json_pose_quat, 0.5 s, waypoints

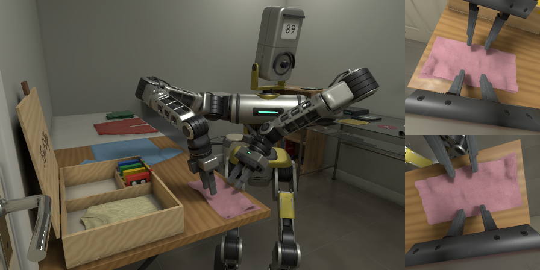R 405 -194 39, -14 19 -97, 81 58 0, 35. L 351 -118 37, 39 -55 -74, -82 -58 0, 35. Base. Camera 1157 -111 423, -95 -13 -27, -14 99 1
{"right": {"position": [0.405, -0.194, 0.039], "rotation": [0.108, -0.454, -0.883, -0.055], "gripper": 0.035}, "left": {"position": [0.351, -0.118, 0.037], "rotation": [0.166, 0.829, -0.428, 0.318], "gripper": 0.035}, "base": [0.000, 0.000, 0.000]}

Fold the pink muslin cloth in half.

{"right": {"position": [0.402, -0.197, 0.020]}, "left": {"position": [0.348, -0.121, 0.023], "rotation": [0.162, 0.830, -0.426, 0.321]}, "base": [0.000, 0.000, 0.001]}
